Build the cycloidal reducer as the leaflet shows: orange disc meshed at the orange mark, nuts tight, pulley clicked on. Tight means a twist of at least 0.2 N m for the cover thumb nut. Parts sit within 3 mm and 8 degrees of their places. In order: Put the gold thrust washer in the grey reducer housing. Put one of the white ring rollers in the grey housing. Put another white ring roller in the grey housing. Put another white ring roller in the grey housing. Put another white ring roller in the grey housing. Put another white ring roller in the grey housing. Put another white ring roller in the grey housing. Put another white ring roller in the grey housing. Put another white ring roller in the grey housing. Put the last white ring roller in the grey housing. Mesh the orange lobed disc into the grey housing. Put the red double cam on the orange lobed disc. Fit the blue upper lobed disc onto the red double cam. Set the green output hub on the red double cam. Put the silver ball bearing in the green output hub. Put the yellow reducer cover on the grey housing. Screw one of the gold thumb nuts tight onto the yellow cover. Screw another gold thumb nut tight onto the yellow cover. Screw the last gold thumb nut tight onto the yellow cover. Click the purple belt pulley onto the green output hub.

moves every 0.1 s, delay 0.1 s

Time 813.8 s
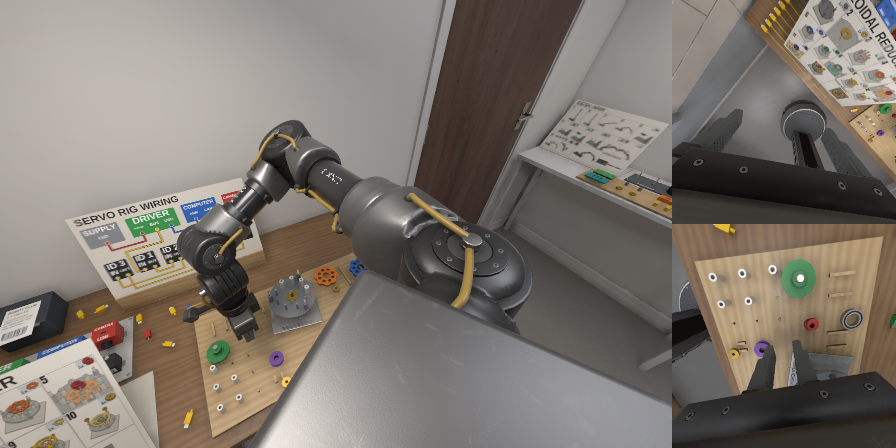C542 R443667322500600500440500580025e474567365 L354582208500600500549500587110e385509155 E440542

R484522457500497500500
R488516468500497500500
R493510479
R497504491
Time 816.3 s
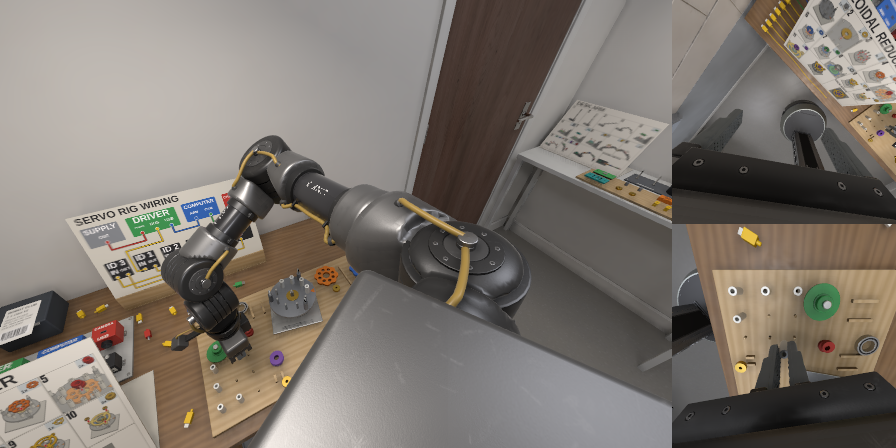C542 R443666323499600500431500572012e475566365 L354582208500600500549500587110e385509155 E440542

R521467556500492499500
R521468556500492500500e550469525
R520472555500492500500
R519490552500493500500
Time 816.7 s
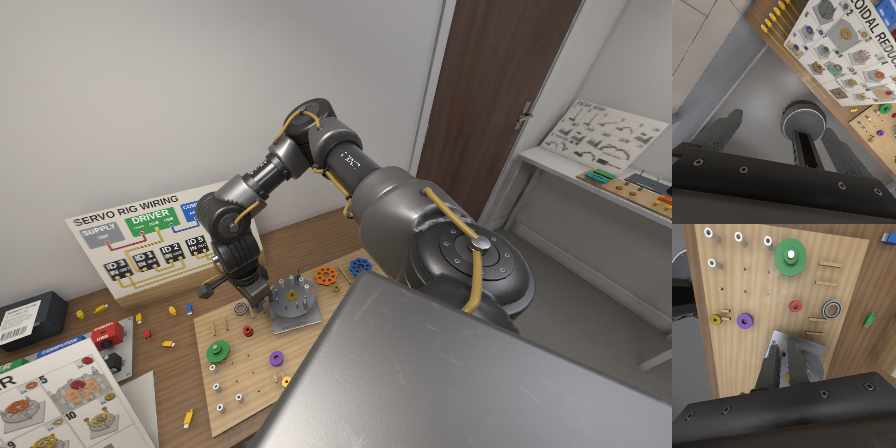C542 R451653346499600500423500564012e495554376 L354582208500600500549500587110e385509155 E440542

R517510546500494499500
R512520532500496499500
R505519517501497500500
R501511506
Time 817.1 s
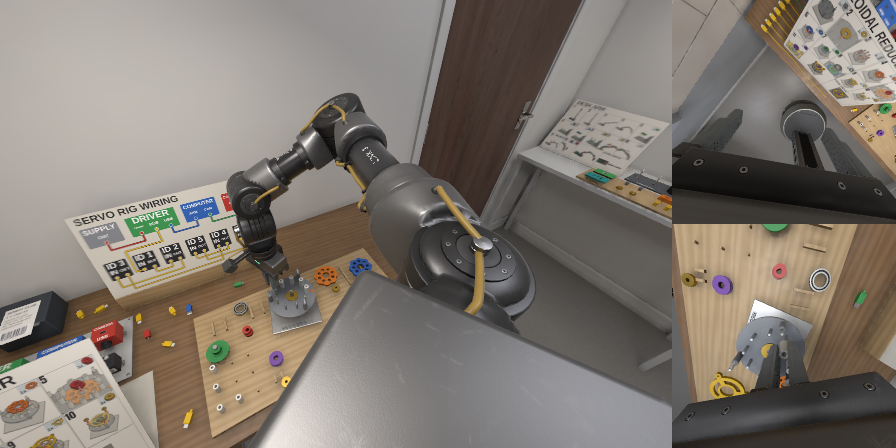C542 R456659360500600500419500558012e503556379 L354582208500600500549500587110e385509155 E440542

hold
hold
hold
hold
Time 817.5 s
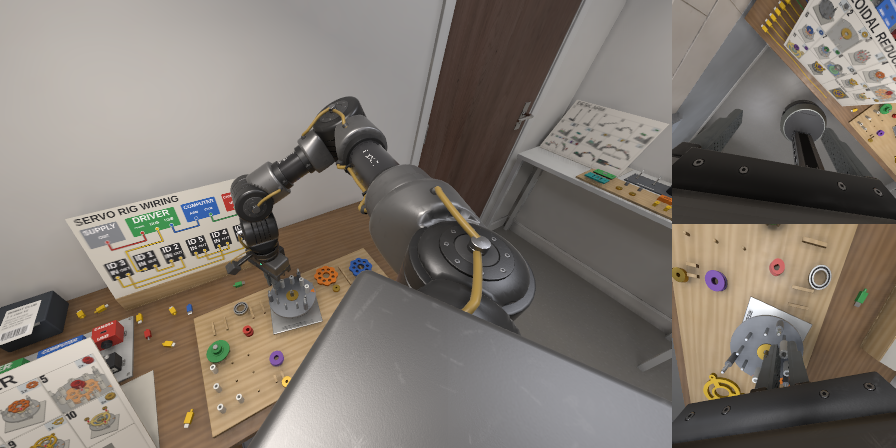C542 R456659360500600500419500558012e503557379 L354582208500600500549500587110e385509156 E440542

R500501500
R500502499
R500503499
R500504499
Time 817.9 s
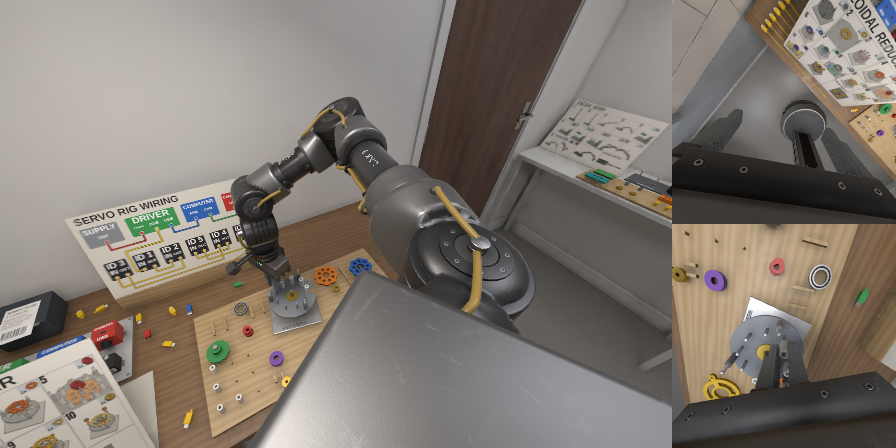C542 R456660360500600500419500558012e503557379 L354582208500600500549500587110e385509155 E440542

R500504500
R500505500
R500506500
R500506500
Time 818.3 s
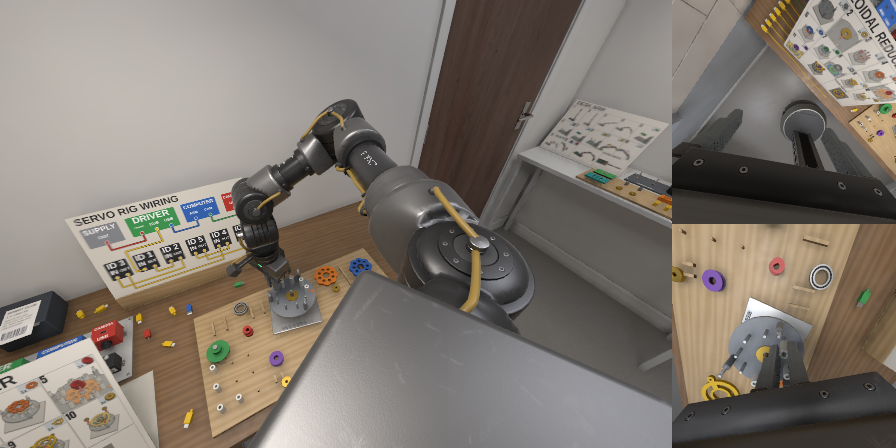C542 R456662360500600500419500558012e503559379 L354582208500600500549500587110e385509155 E440542

R500505500
R500504500
R501504500
R501505500
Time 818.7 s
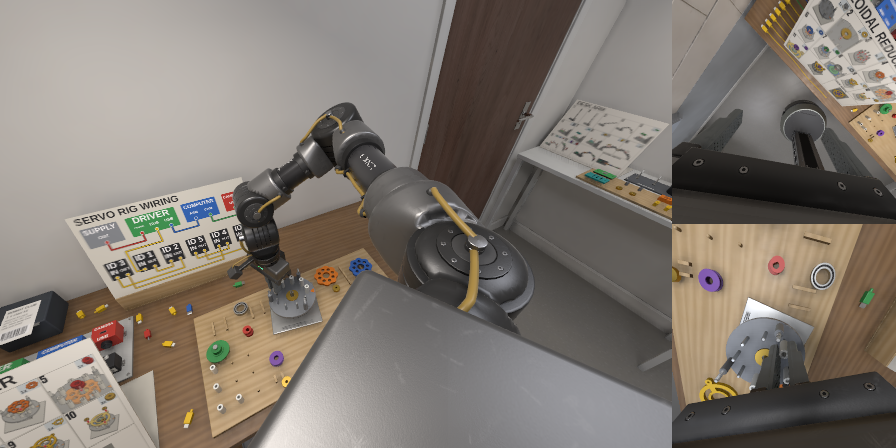C542 R456664360500600500419500558012e502560379 L354582208500600500549500587110e385509155 E440542

R500506500
R500505499
R500505499
R500505500
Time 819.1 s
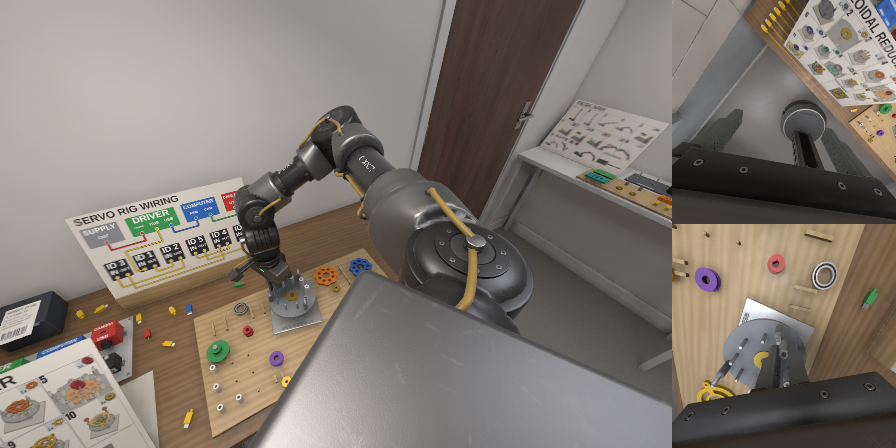C542 R456666360500600500419500558012e502561379 L354582208500600500549500587110e385509155 E440542

R500504500
hold
R500500499500500500514
R500500500500500500506
hold
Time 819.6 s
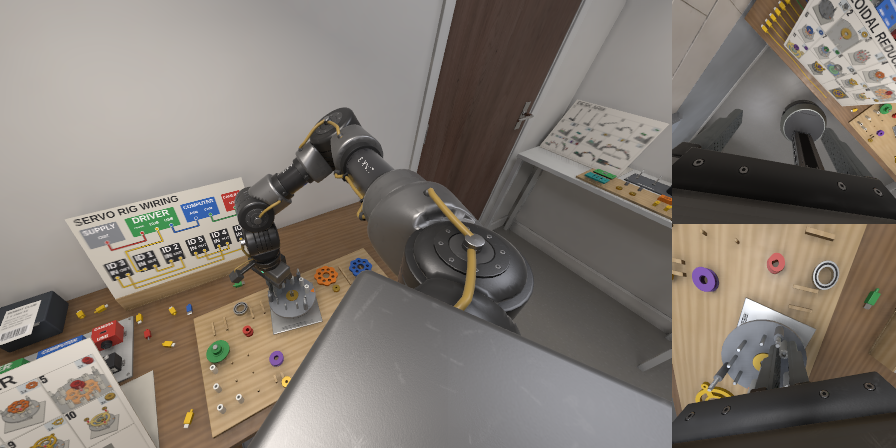C542 R456667360500600500419500558012e502562379 L354582208500600500549500587110e385509155 E440542

hold
hold
hold
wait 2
R501492499
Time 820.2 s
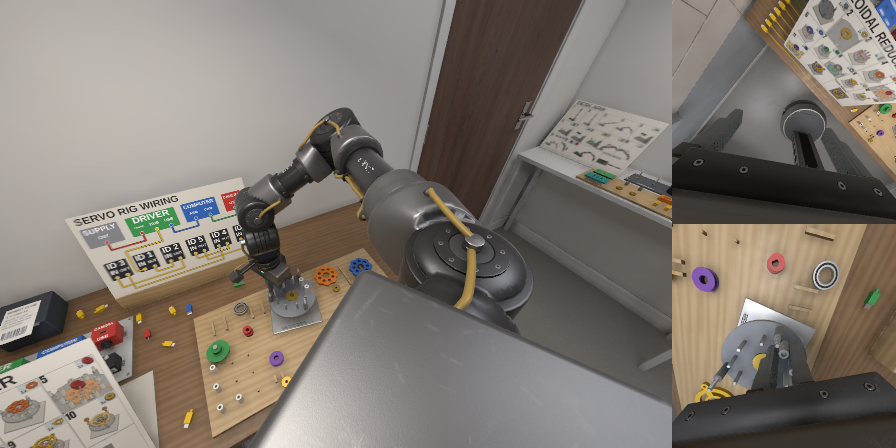C542 R456667360500600500419500558018e502562379 L354582208500600500549500587110e385509155 E440542

R500482499
R499473499
R498470496500499500503e502479501
R489477485500494500500
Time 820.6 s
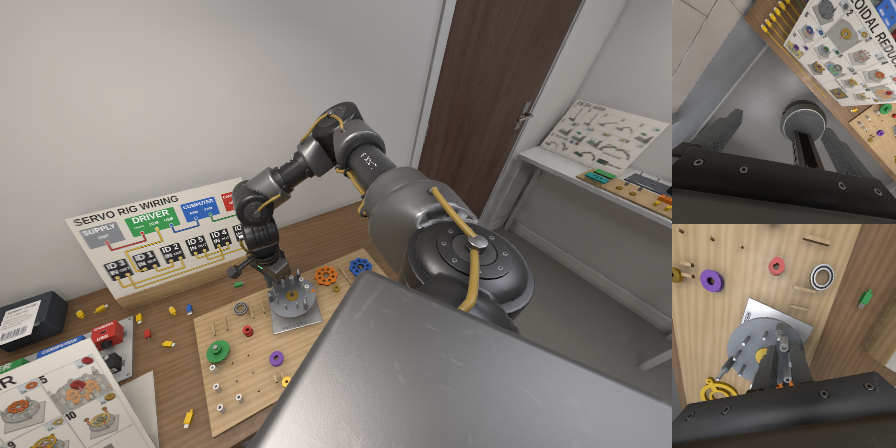C542 R456660359500600500418500558018e503556379 L354582208500600500549500587110e385509155 E440542

R479488471500489500506
R470502460500485499500
R466512455500483499500
R465520453500482500500
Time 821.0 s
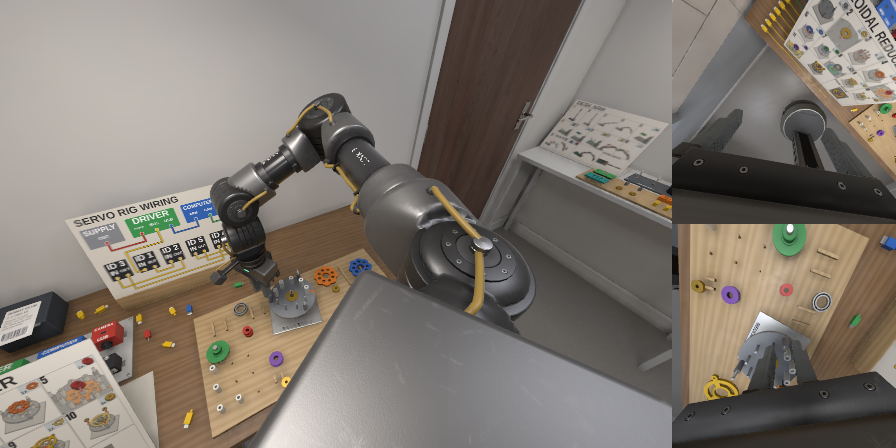C542 R447657347500600500410500544024e488556374 L354583208500600500549500587110e385509155 E440542

R466523452499482500500e448516471
R467524453499483501500
R467524454500483501505
R469523457500484501500
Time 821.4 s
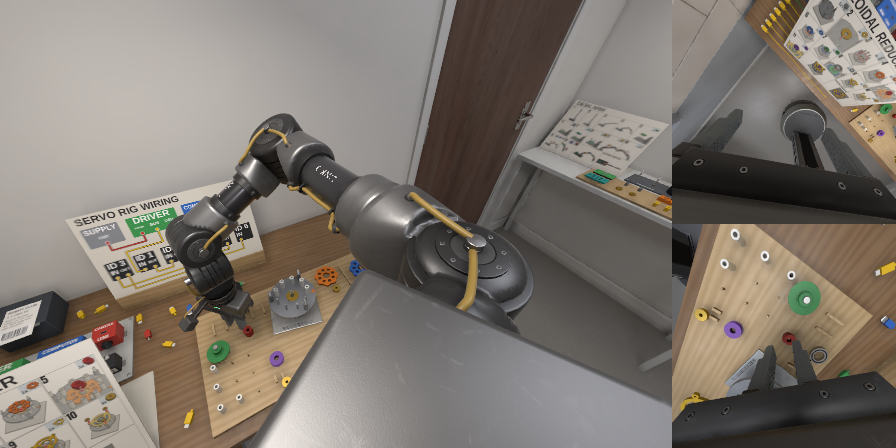C542 R432667326500600500402500518024e468564361 L354582208500600500549500587110e385509155 E440542

R472520462500486500500
R480515472500489500497
R487509482500493501500
R495504492500497501500
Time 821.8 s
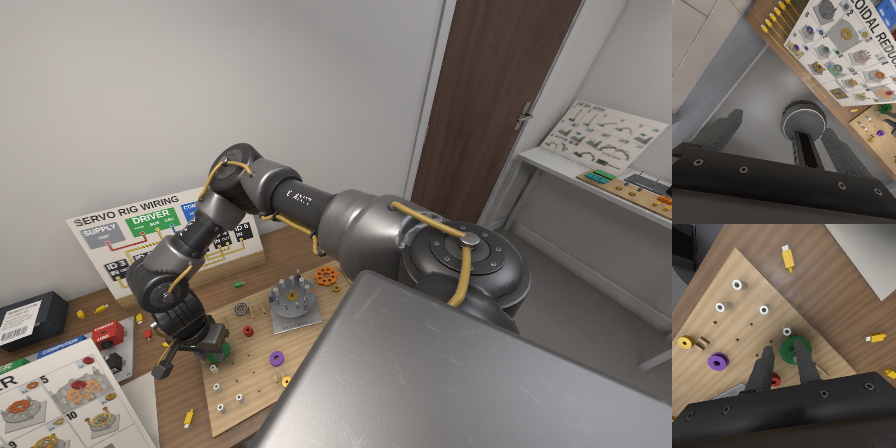C542 R424673314501600500400501502028e458569350 L354583208500600500549500587110e385509156 E440542

hold
hold
hold
hold
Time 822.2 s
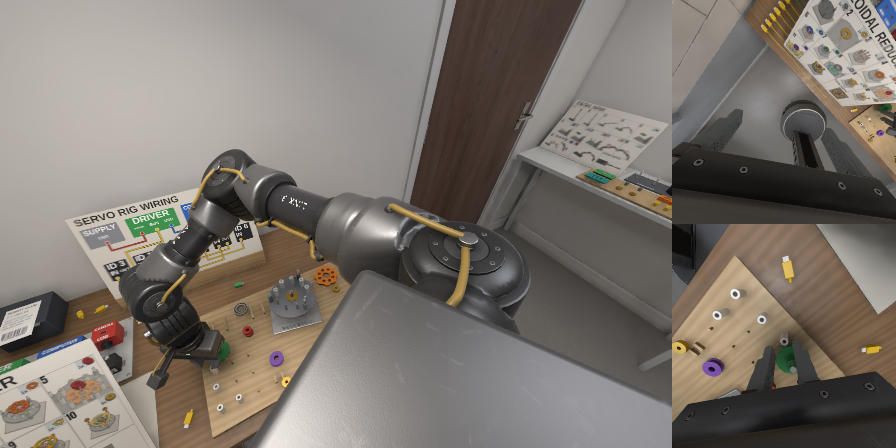C542 R423674313500600500400500501026e457569349 L354582208500600500549500587110e385509155 E440542

hold
hold
R500500500
hold
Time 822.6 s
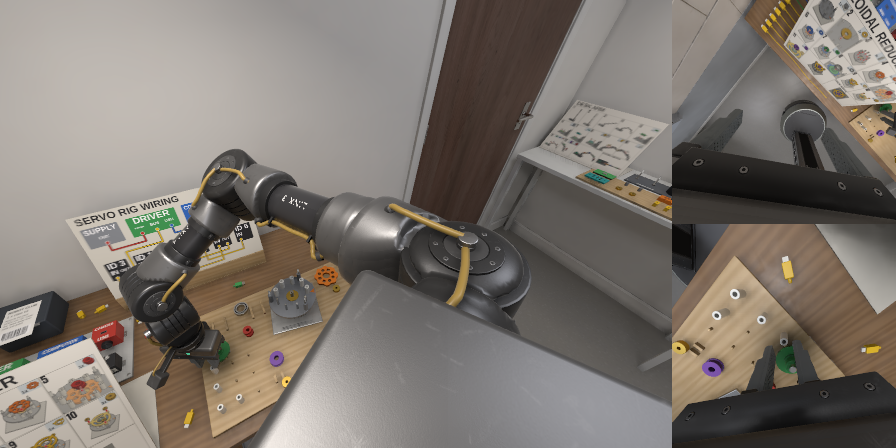C542 R423674313500600500400500501026e457569349 L354582208500600500549500587110e385509155 E440542

hold
R500505500
R500511500
R501517501
R501520501
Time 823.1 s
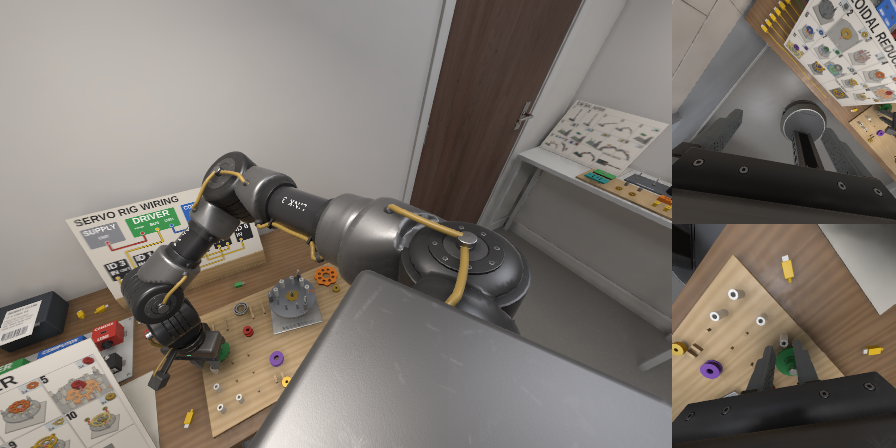C542 R423677313500600500400500501026e457572348 L354582208500600500549500587110e385509155 E440542

R501518500
R500513500500500500483
hold
R500502500
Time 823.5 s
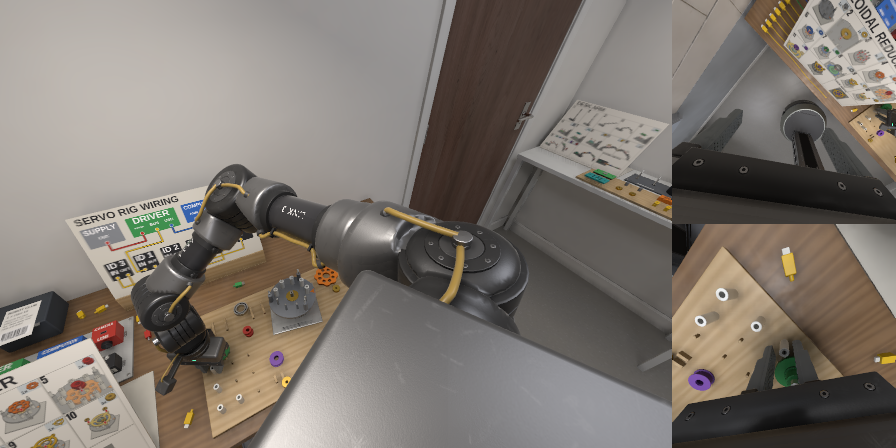C542 R423684313500600500400500501026e457576347 L354582208500600500549500587110e385509155 E440542

hold
hold
hold
R500498500500500500496
R500491500
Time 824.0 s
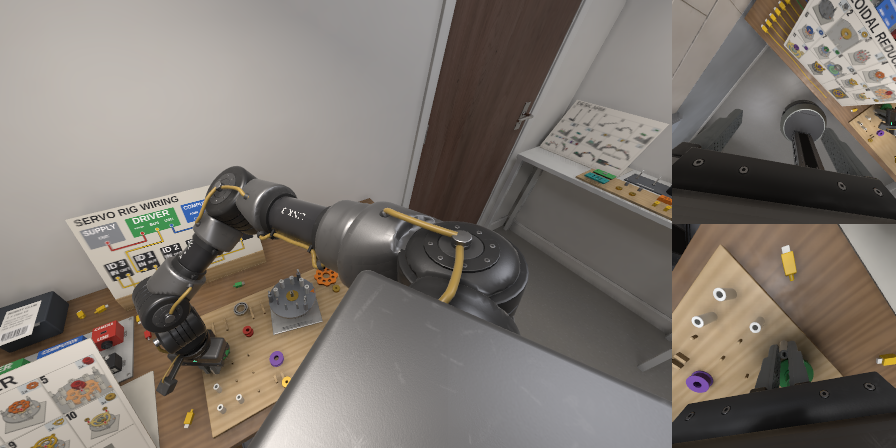C542 R423683313500600500400500501012e457576347 L354582208500600500549500587110e385509155 E440542

R500483500
R501474501500502500500
R504469504500506500500
R513469514500520500500
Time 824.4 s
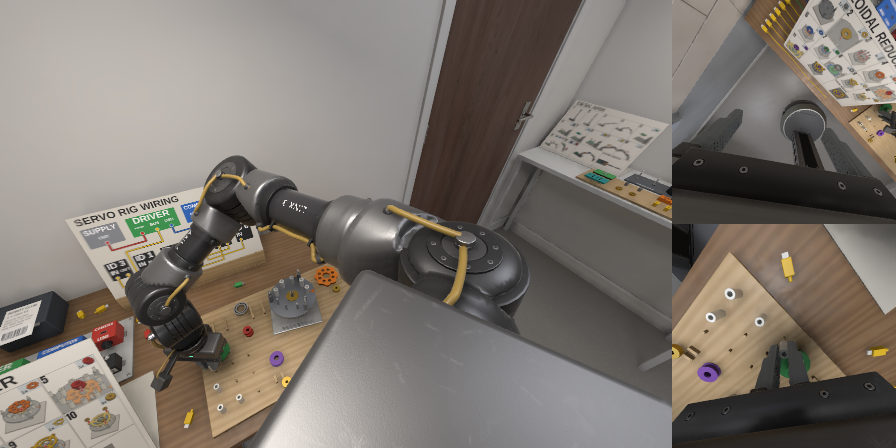C542 R423674314500600500400500504012e458570350 L354583208500600500549500587110e385509155 E440542

R522474524500535499500
R528480530500543499500e532489531
R529484532500545500500e533489529
R530485532500546500500e536492528
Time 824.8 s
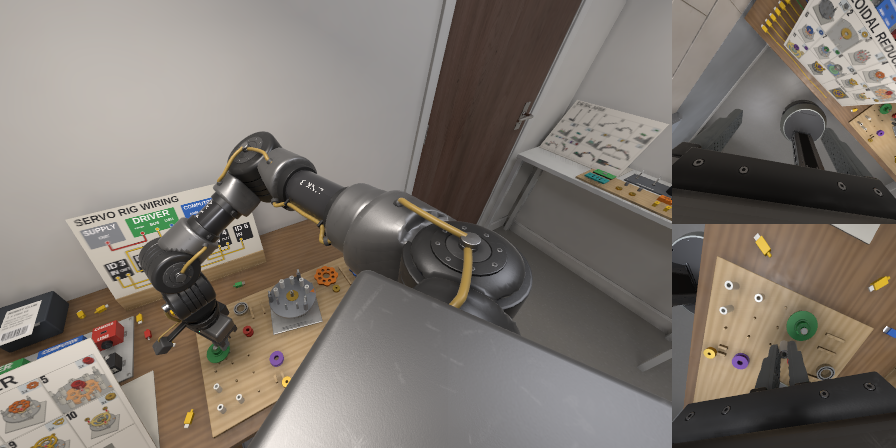C542 R433665324500600500417500556012e470564362 L354582208500600500549500587110e385509155 E440542

R530486531500547500500e538495526
R529486531500547500500e539494524
R529486531500546499500
R529487531500546499500
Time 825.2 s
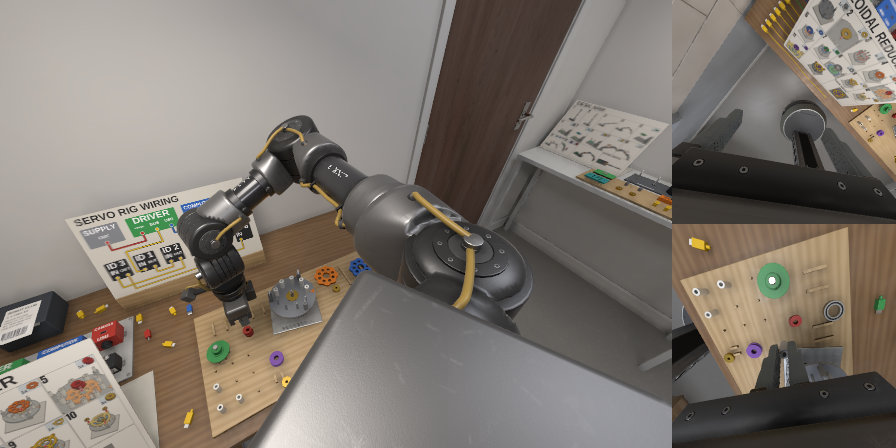C542 R445659337500600500468500595012e486562372 L354582208500600500549500587110e385509155 E440542

R529489531500546500500
R526496529500543500500
R524503526500538500500
R518508519500528499500
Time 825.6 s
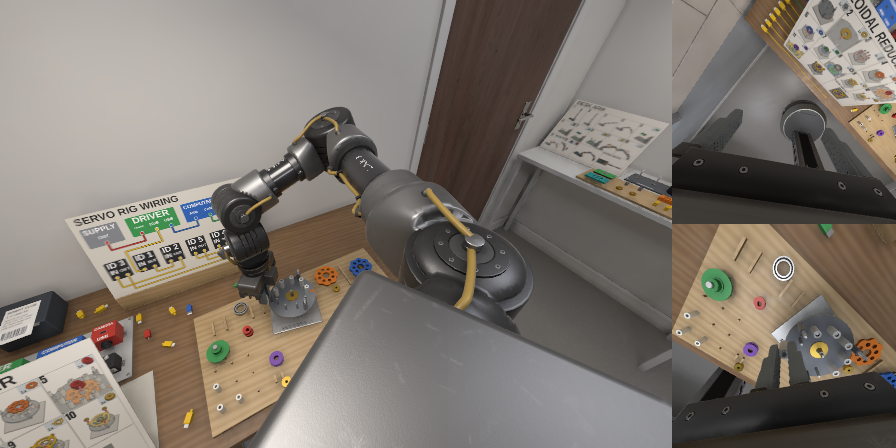C542 R455657349500600500528500596012e501561378 L354582208500600500549500587110e385509155 E440542

R511509512500518500500
R504506505
R501502501500502500500
hold
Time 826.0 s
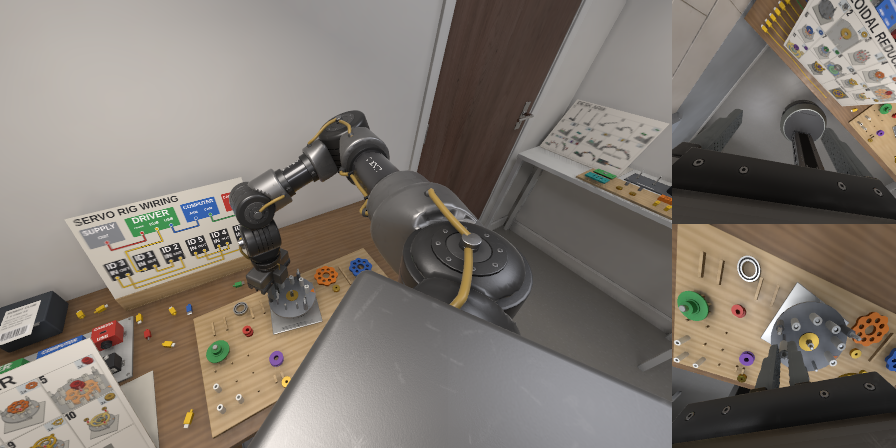C542 R458659352500600499543500590012e506563379 L354582208500600500549500587110e385509155 E440542

hold
hold
R500501500
hold
R500503500
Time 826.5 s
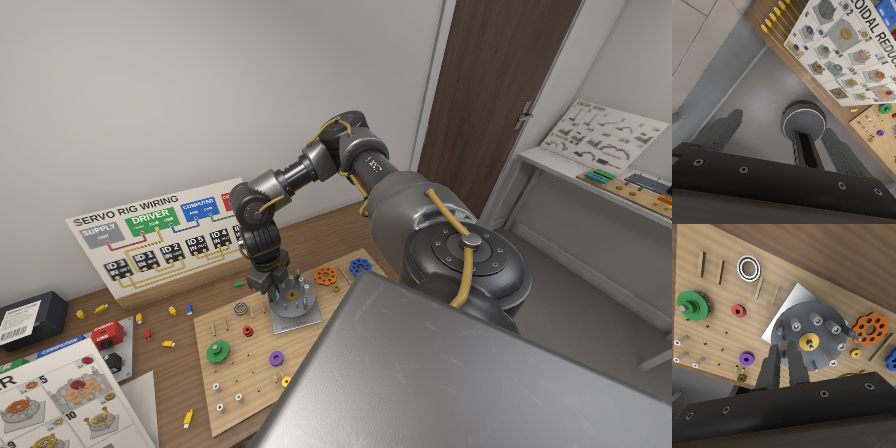C542 R458660352500600499543500590012e505563379 L354582208500600500549500587110e385509155 E440542

R500504500
R500505500
R500505500
R500505500
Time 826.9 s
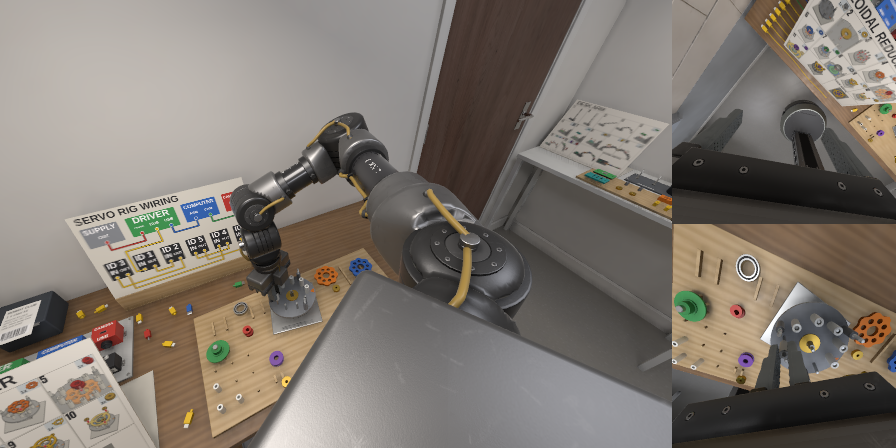C542 R458661353500600500543500590012e505564379 L354582208500600500549500587110e385509155 E440542

R500506500
R500505500e497500499
R500505500
R500505500
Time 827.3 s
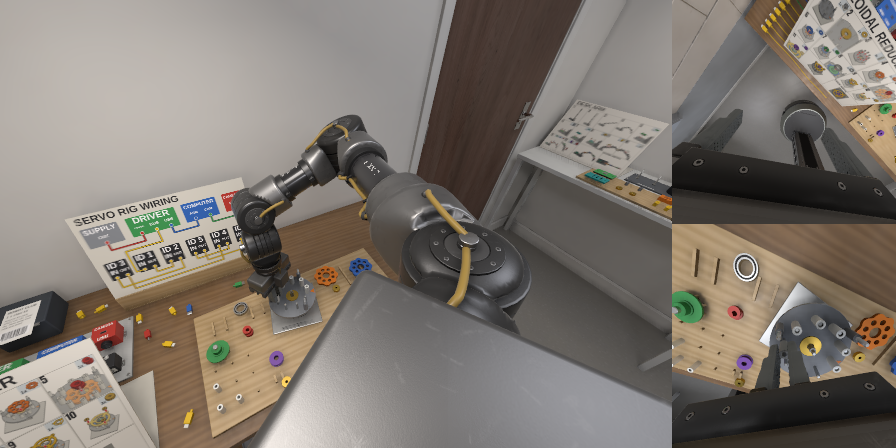C542 R458664353500600499543500590012e504565379 L354582208500600500549500587110e385509155 E440542

R500505500
R500505500
R500505500
R500505500
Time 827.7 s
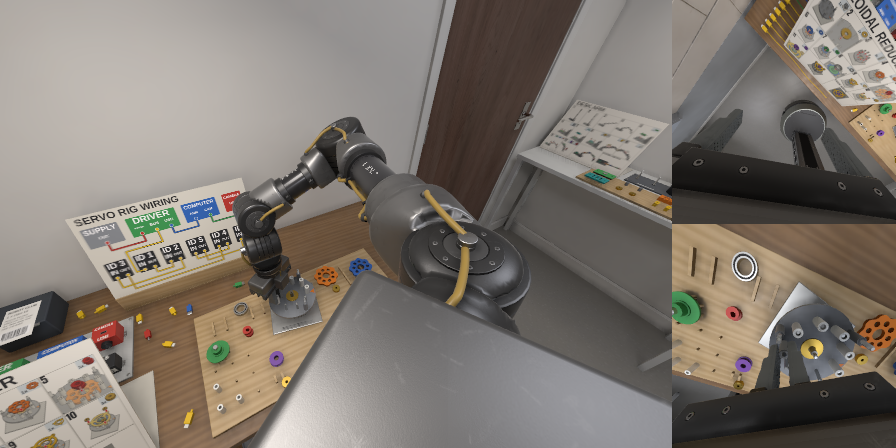C542 R458666353500600499543501590012e504567379 L354582208500600500549500587110e385509155 E440542

R500505500
R500504500
hold
R500500500500501500514
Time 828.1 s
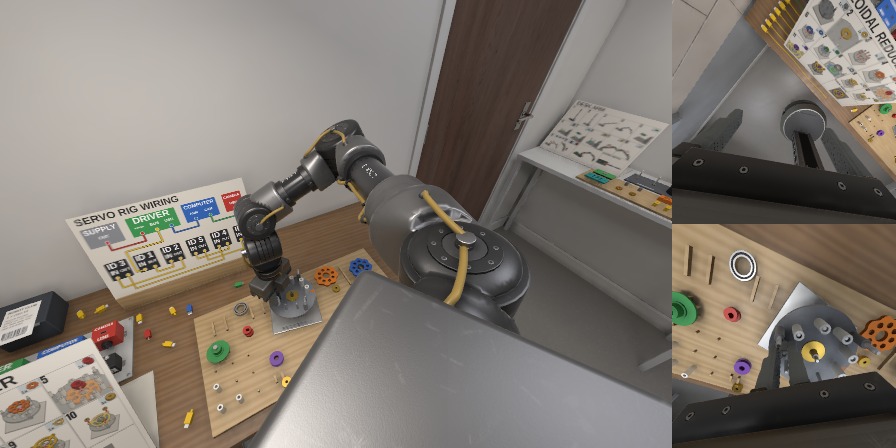C542 R458668353500600499543500590012e504568379 L354582208500600500549500587110e385509155 E440542

R500500500500501500506
hold
hold
hold
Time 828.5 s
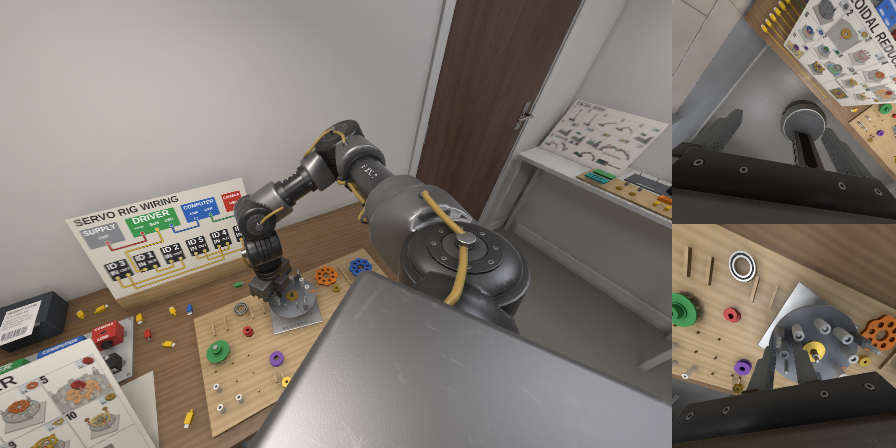C542 R458668353500600499544500590018e504568379 L354582208500600500549500587110e385509155 E440542

hold
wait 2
R500491500
R500482499
R500473499
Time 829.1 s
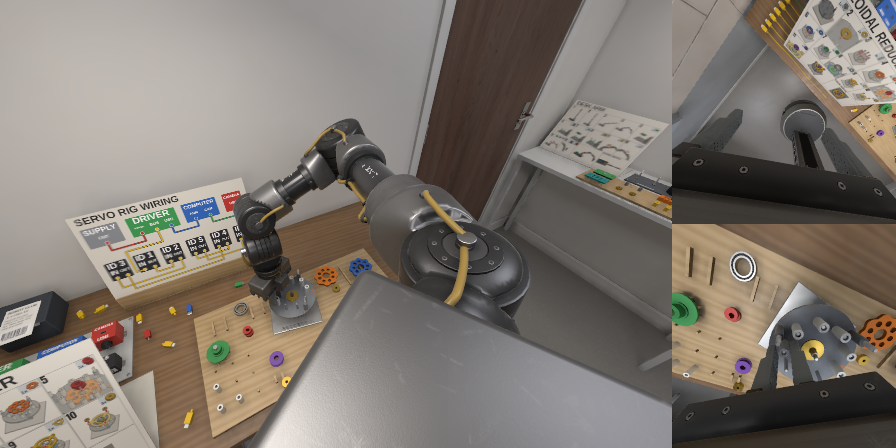C542 R458664352500600499544501590018e504566379 L354582208500600500549500587110e385509155 E440542

R500471496500500500503
R495478482
R490490466500499500506
R486504452e459504487
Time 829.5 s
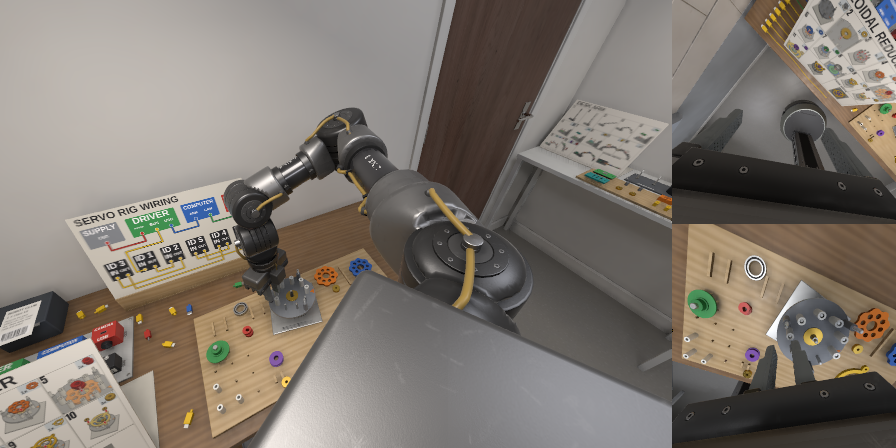C542 R456656346499600499543501590024e501562378 L354582208500600500549500587110e384509155 E440542

R485513445
R484518443
R484520444
R486522444500500500500
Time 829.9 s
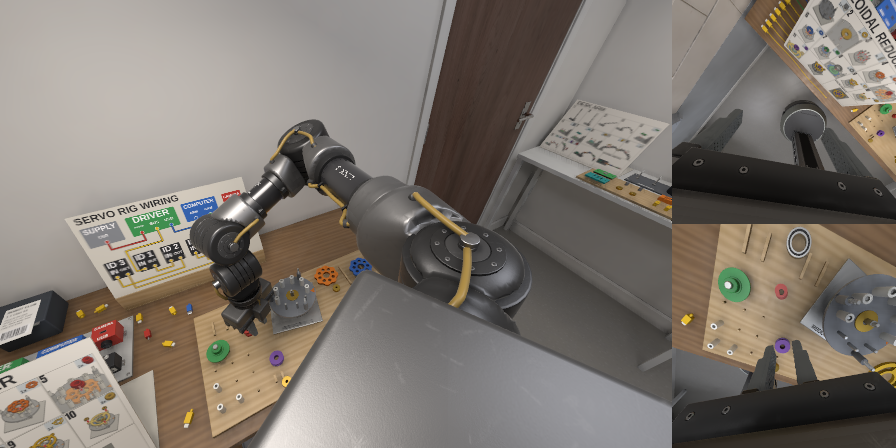C542 R450663321500600500543500590024e481568369 L354582208500600500549500587110e385509155 E440542

R486524445500500500505
R487523449
R488520454
R491515466
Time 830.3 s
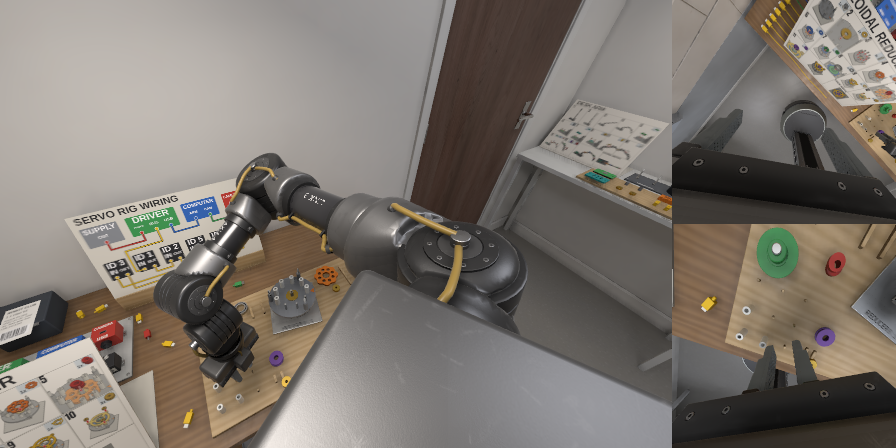C542 R445671303500600500543500590027e465578354 L354582208500600500549500587110e385509155 E440542

R494509479e485507482
R498504491500500500497
R499501497
hold
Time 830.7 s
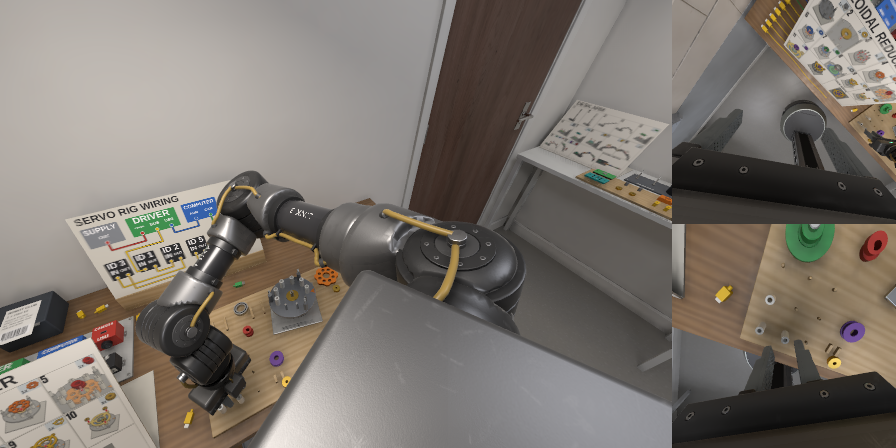C542 R444674297500600500543500590026e460580349 L354582208500600500549500587110e385509155 E440542

hold
hold
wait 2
R500505501
R500511502
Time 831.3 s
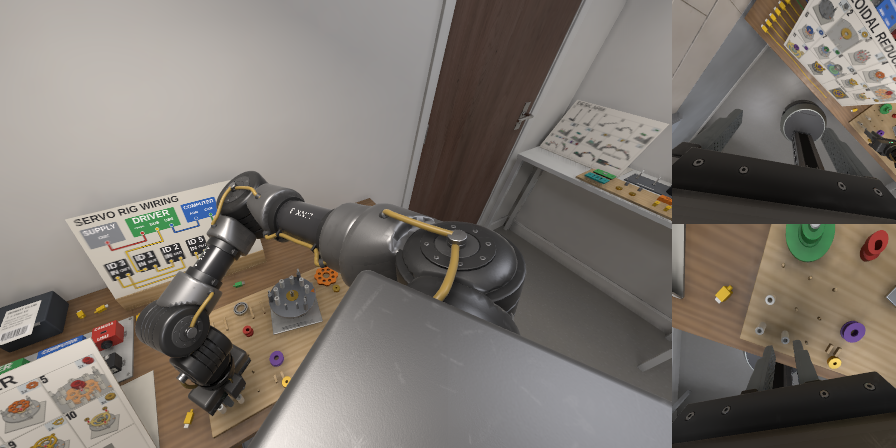C542 R443674297500600500543500590026e460581349 L354582208500600500549500587110e385509155 E440542

R501518502
R501520501
R501518501
R500512500500500501483
